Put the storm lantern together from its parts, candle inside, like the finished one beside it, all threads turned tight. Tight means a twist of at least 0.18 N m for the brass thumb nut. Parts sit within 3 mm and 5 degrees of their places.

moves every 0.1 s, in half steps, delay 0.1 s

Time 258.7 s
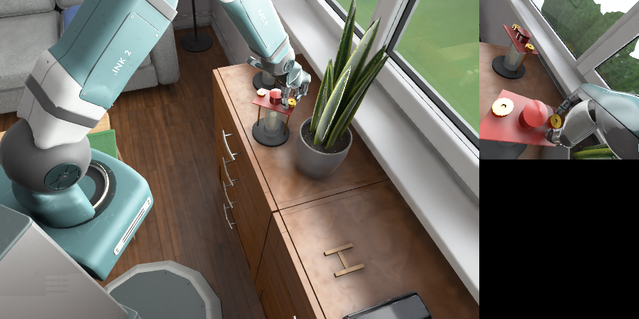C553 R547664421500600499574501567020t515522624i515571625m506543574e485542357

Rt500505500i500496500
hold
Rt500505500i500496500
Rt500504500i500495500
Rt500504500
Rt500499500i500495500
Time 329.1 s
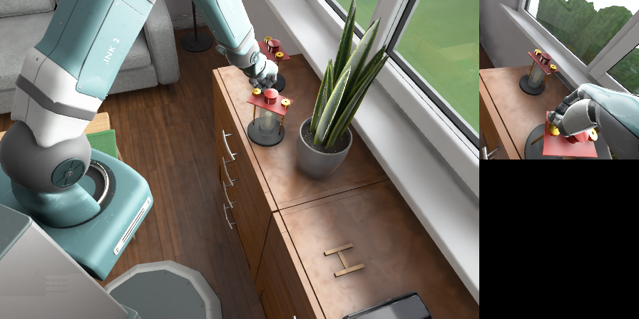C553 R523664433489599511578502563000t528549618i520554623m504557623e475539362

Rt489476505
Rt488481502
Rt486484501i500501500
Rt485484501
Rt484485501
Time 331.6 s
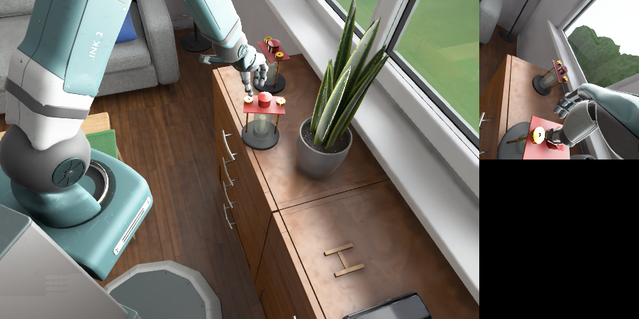C553 R519657427516599496544496590034t515522625i521571625m504571625e469532357

R493504478490470479500
R493504478490472481500
R494504480491476484500
R498504483493480486500
R501504486496486491500
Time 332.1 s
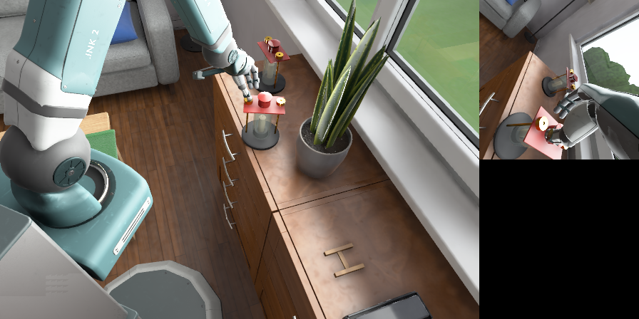C553 R517657423535593493519500598034t515522625i521571625m504571625e468531356

hold
hold
hold
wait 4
R506500493502502502500
R506500493501504504500
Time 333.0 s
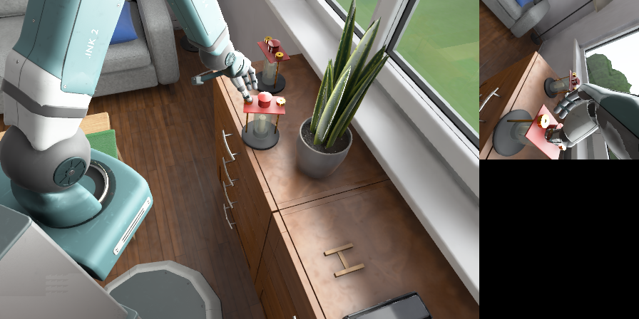C553 R516657422539592493514502599034t515522625i521571625m504571625e467530356

R506502493501506506500
R506502493501506506500
R506502493503506505500
R506500491503506505500
R506502491501506504500
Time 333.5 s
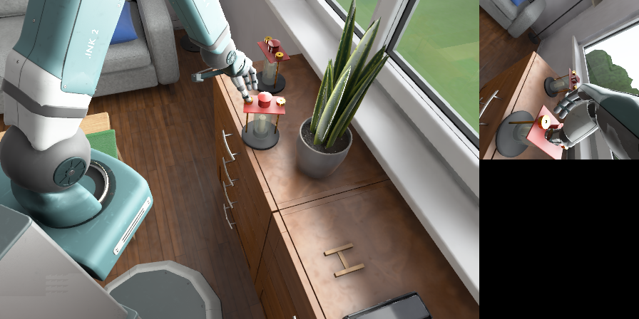C553 R516658423535593492518501598034t515522625i521571625m504571625e467530356

R506500493501504504500
R506502493501506506500
R506502493503506507500
R506502491503506505500
R506502491501504504500
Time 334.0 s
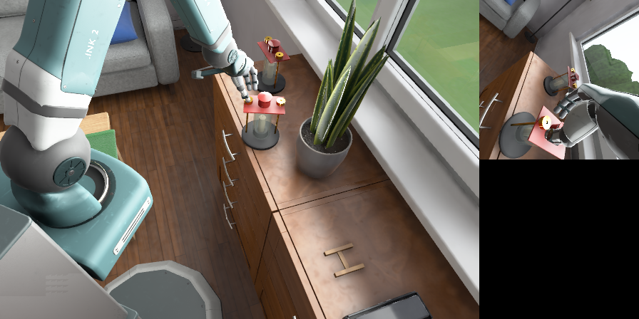C553 R516658423530595491524501597034t515522625i521571625m504571625e468530356

R506502493501504504500
R506502493501506506500
R506502493503506507500
R508502492503506505500
R508502492503506505500
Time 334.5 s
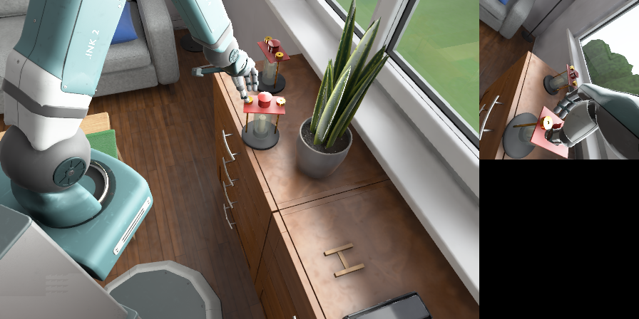C553 R515658422526596491529501596034t515522625i521571625m504571625e468531356

R506502493501506504500
R506502493501506506500
R506504493501506504500
R506504491503506505500
R506506491501504504500
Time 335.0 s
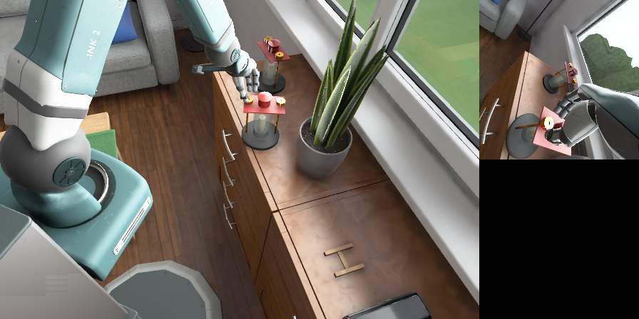C553 R515659422521597491534502594034t515522625i521571625m504571625e468531356

R506510493501504504500
R506516493
R506522493
R506522491
R506514491
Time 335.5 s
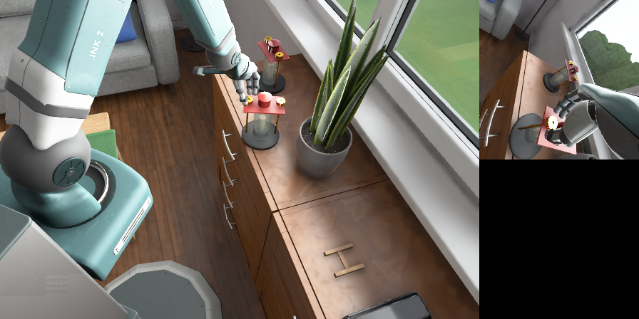C553 R515662422518598491537502593034t515522625i521571625m504571625e470533358

R506506493
hold
hold
Rt500506500i500495500m500495500
hold
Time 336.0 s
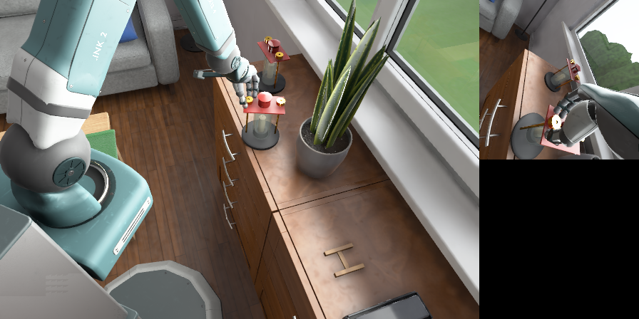C553 R515664422519598491537502593033t515523625i521571625m504571625e470534359

Ri500495500m500495500
Rt500505500i500495500m500494500
Rt500500499i500495500m500495500
Ri500495500m500494500
Rt500502500i500499500m500499500
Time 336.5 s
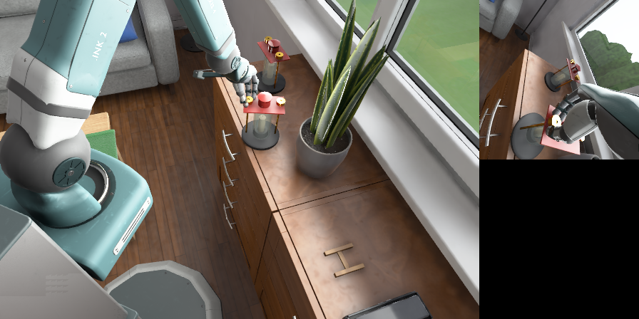C553 R515664422519598491537502593021t515527625i521563626m504563626e470534359

Rt501508499i500497499m500499499
Rt501514497i499495498m500498498
Rt501516496i499492498m500496498
Rt501514496i499492497m500495498
R507500497m500494498
R508500502
R509500506i500493498m500495498
R508500508m500497499
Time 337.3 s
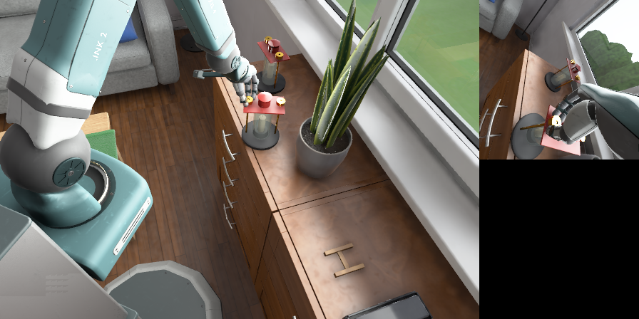C553 R515664423518598491537502593018t515528624i521561625m504561625e470534359

R510500510502498500500
R510500508
R512500509
R514500509502498500500
R516502510t498515496
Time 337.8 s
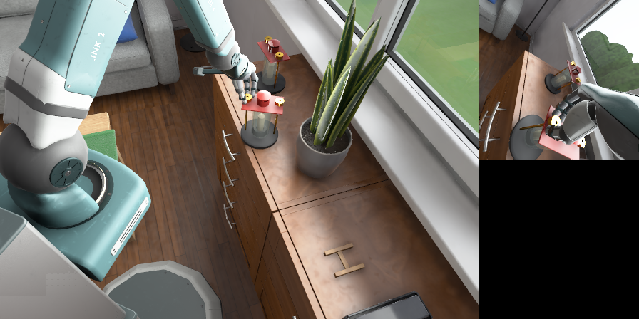C553 R515664426518598491536502593018t517528625i521561625m504561625e471535361

R519502508
R521502507
R523502507
R523502505t495515496
R528502504
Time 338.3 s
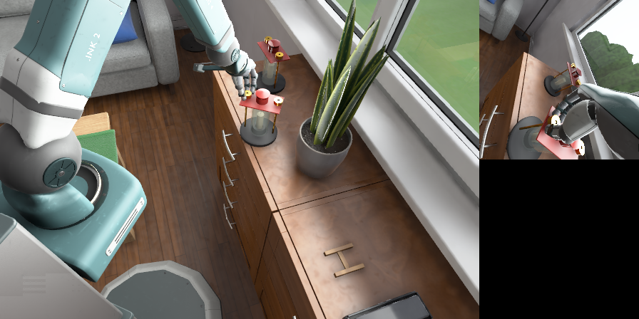C553 R514663429519598491536502593017t519528625i521561625m504560625e471537363

R528502502502496500500
R530502503t493514496
R533504501
R535504500502498502500
R535504500
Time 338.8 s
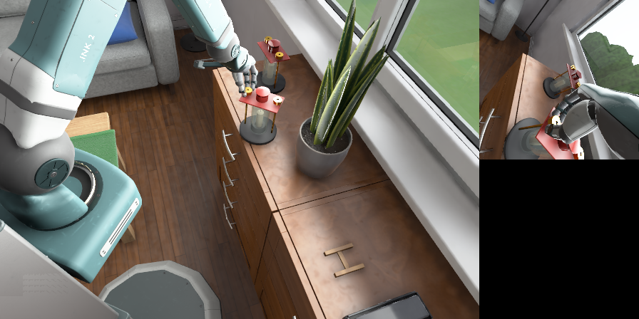C553 R515663433519598491535502594017t519529625i521561625m504560625e473539364

R537506498t492514496
hold
hold
hold
hold
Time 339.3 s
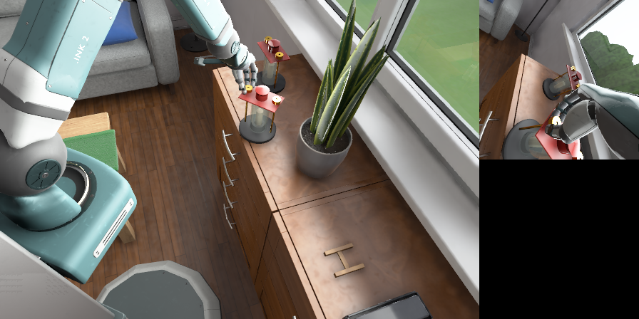C553 R515663435519598490536502593017t518529625i521561625m504561625e474541366

R538504478
hold
hold
Ri500495498m501496498
Rt494511497i500496499
R540504478t497505499i500498500m500498500
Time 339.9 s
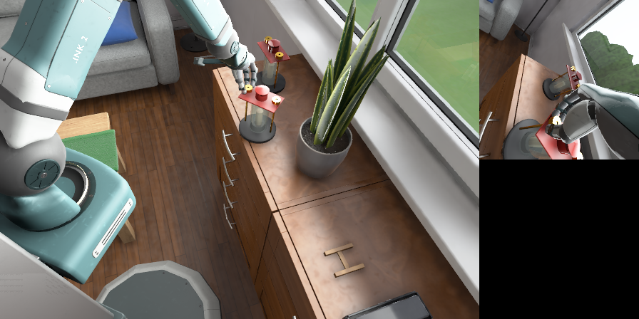C553 R514663435519598490536502593017t518529625i522561625m504562625e474541366

Rt500499500i500501500m500501500
Rt499497500i500502500m500503500
Rt498496500i500505500m500505500
Rt497494499i499508500m500509500
Rt496495499m500507500
Rt496496499i499506500
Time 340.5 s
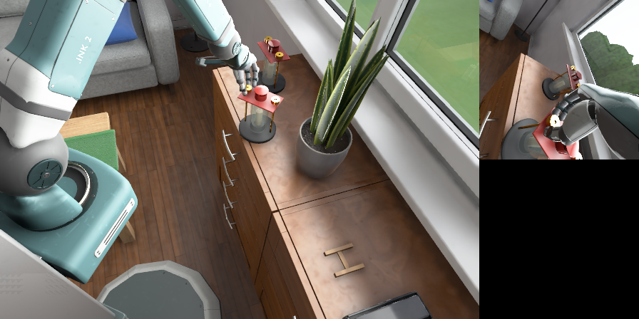C553 R516664435519598491536502593027t518524625i522565625m504567625e474542366

R524498475502498502500t498500500i500505501
R518498475t500502500i500505501
hold
Ri500504501
hold
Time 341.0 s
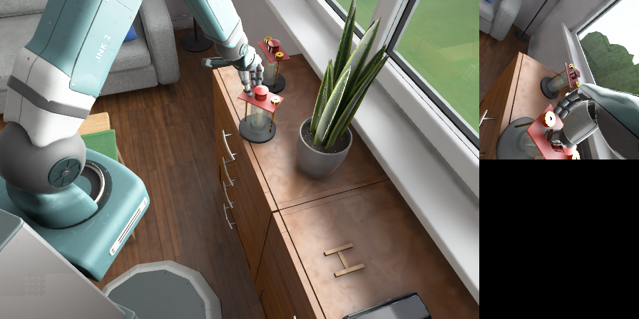C553 R519664435518598491535502594034t515522624i521571625m504571625e472539364

R500498484
R500484490
R505468495500498500500i500499500
R499464494i500498499
R486474491501500504500i500497499
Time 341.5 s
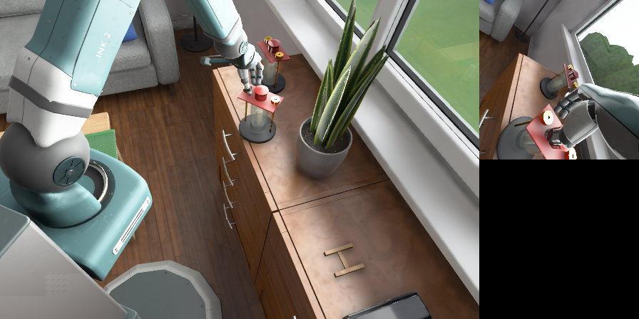C553 R518660434519598491534502594035t515523624i521574626m504571625e471536362

R483486492
Ri500499500
hold
hold
hold
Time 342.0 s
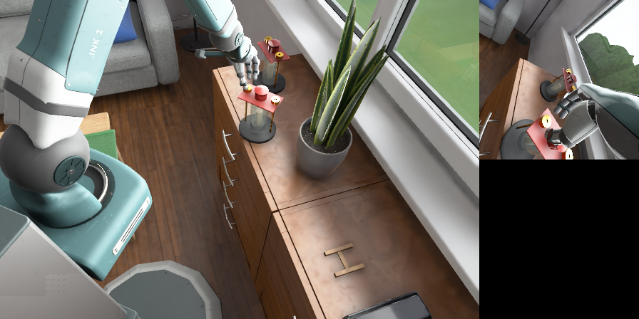C553 R515657434517598492534502594033t515523624i521571625m504571625e468533360

hold
R502500492
hold
hold
hold
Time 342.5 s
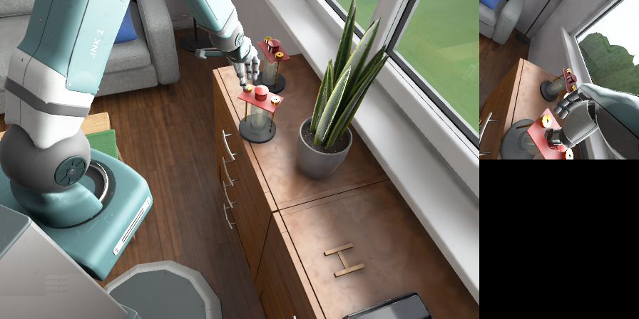C553 R515657434517598492534502594033t515523624i521571625m504571625e468533360

hold
hold
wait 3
R502508498
R502516502500498500500
R502524500
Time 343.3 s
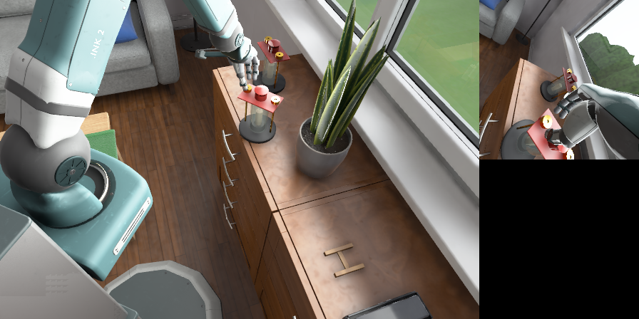C553 R515658434517598492534502594033t515523624i521571625m504571625e468534361

R503524497
R503524495
R503522495
R505514495
hold
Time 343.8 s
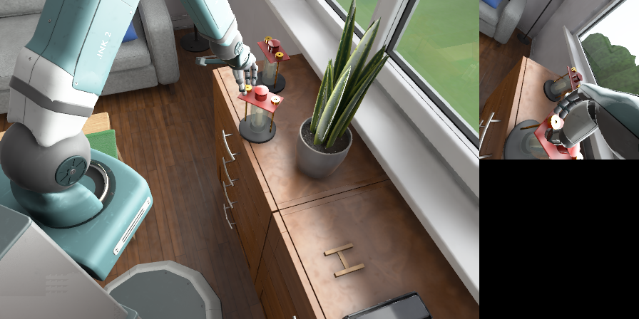C553 R515663435517598492534502594033t515523624i521571625m504571625e470537364

R504502493
Rt500504500i500496500m500495500
hold
Ri500496500m500495500
Rt500503500i500496500m500495500
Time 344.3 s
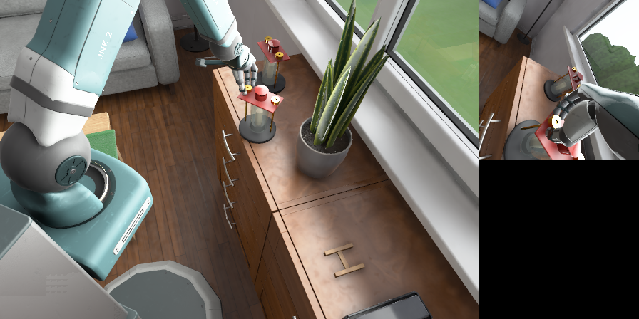C553 R515664435517598492534502594026t515526624i521567625m504567625e470537364

Rt500503500i500496500m500495500
Rt500503500i500496500m500495500
Rt500499500i500495500m500495500
Rt499500500i500499500m500499500
Rt501511497i500494498m500497498
Rt502523493i499488495m501494496
Rt503528490i499483493m501491496
hold
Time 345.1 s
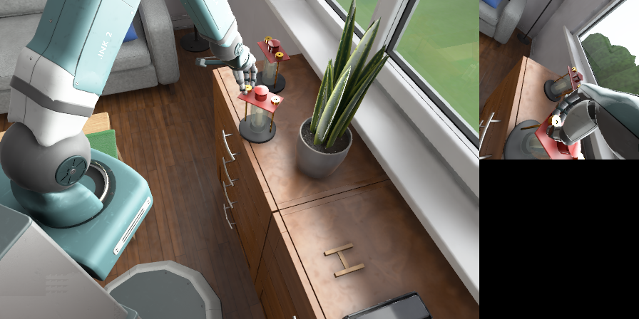C553 R515664435517598492534502594017t515529624i521562625m504561625e470537364

Ri499483493m500491496
R506500493502504502500t503526490i499483494
R508500494503508505500
R508500494505510507500t503523492i499485495m501492497
R508500494505510507500t503525491i499484494
R508500494503510507500t504526490i499483493m501491496
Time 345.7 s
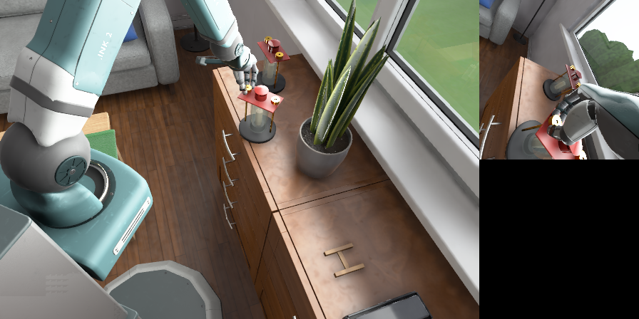C553 R514664435513599493539502592017t514530624i521562625m504561625e470538364

R508502494503510507500
R508502494505510507500
R508502494505510507500
R508502494503510507500
R508502494503510507500t507527490i498484494
